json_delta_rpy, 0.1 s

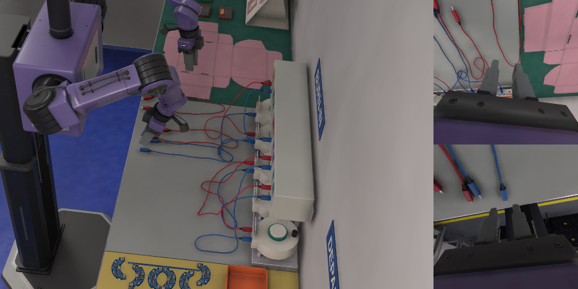R 284 58 863, -41 1 -91, -2 -100 0, 26. L 406 312 999, 13 -4 -99, 31 95 0, 27. Base. Camera 500 -1442 2329, 1 72 -70, 99 7 9

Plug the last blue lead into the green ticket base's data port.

{"right": {"position": {"x": 0.3, "y": 0.1, "z": -0.6}, "rotation": {"roll": 0.0, "pitch": 0.3, "yaw": 0.1}}}
